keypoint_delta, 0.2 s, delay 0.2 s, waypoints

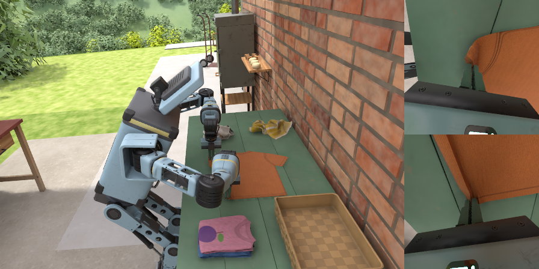R 42 912 1151, -6 100 0, 100 6 1, 3. L -25 887 1461, -5 100 1, 100 5 2, 4. Base. Camera 1717, -4 45 89, 100 9 0

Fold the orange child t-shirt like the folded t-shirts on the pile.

R511493500493498500484499500 L523481500496500500487497500 B499500500
